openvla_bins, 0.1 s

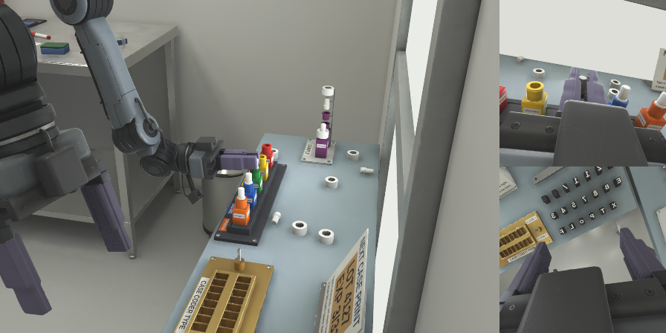R -162 95 498, 29 91 28, -49 39 -78, 94. L 5 -13 1094, 97 3 -24, -23 44 -87, 11. Base. Camera 586, 1 -89 -46

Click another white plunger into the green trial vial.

128 128 128 128 128 128 255 128 128 128 128 128 128 0 128 128 128
